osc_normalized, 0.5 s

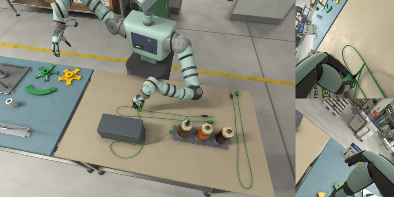R 420 -360 316, 0 0 -100, 100 0 0, 81, tips 13 -10 103, 18 89 104, 3 90 105. L 447 135 77, 11 22 -97, -44 89 15, 14, tips 13 -25 104, 16 -50 104, 3 -52 105. Base. Camera 866 378 916, -50 -22 -84, -43 90 1

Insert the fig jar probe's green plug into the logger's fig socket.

[0.000, 0.000, 0.000, 0.000, 0.000, 0.000, -1.00, 0.000, 0.000, 0.000, 0.000, 0.000, 0.000, 0.000, 0.000, 0.000, 0.254, 0.050, -0.186, -0.003, -0.001, -0.162, 1.00, 0.000, 0.000, 0.000, 0.000, 0.000, 0.000, 0.000, 0.000, 0.000, 0.000, 0.000, 0.000]
